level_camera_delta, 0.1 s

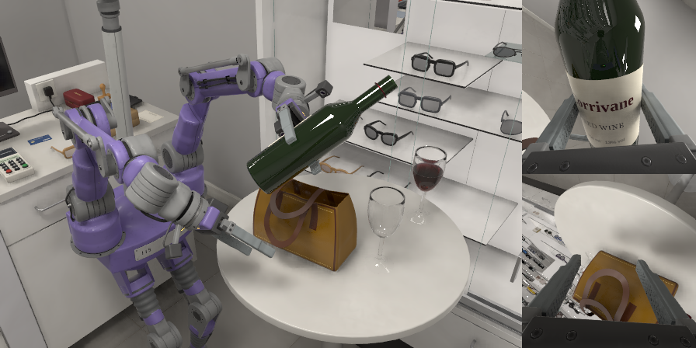R -30 616 716, 74 67 5, -51 52 68, 80. L 62 420 748, 6 6 -100, -56 -83 -8, 71. Camera 1803, -2 53 85, 100 3 0

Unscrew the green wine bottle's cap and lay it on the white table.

R518500452501501486500 L475508471497503518490
